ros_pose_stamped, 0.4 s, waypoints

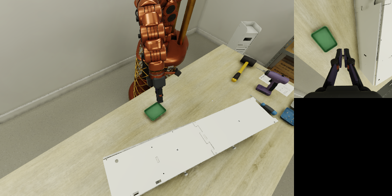R 654 20 932, 29 22 -93, 89 31 34, 5. Camera 1049 -35 1475, -59 -1 -81, -10 99 6
pose: {position: {x: 0.6544, y: 0.0202, z: 0.9324}, orientation: {x: 0.562, y: 0.806, z: 0.175, w: 0.055}}
gripper: {position: 0.0051}

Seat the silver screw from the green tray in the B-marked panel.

pose: {position: {x: 0.7056, y: 0.0263, z: 0.9670}, orientation: {x: 0.706, y: 0.646, z: 0.288, w: 0.041}}
gripper: {position: 0.0000}
